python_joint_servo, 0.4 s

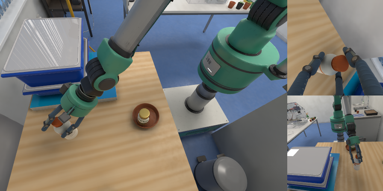R joints -16 34 34 73 0 -7 90, 985 271 170, 68 19 -70, 68 19 71, 63. Torso joints 164. Camera 746 496 690, -19 -51 -84, -97 21 10
arm.servo_j([-0.276, 0.599, 0.599, 1.269, -0.001, -0.118, 1.577])
arm.gripper.move(0.063)
torso.move(0.164)

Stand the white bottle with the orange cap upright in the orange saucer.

arm.servo_j([-0.276, 0.587, 0.605, 1.282, -0.003, -0.125, 1.579])
arm.gripper.move(0.056)
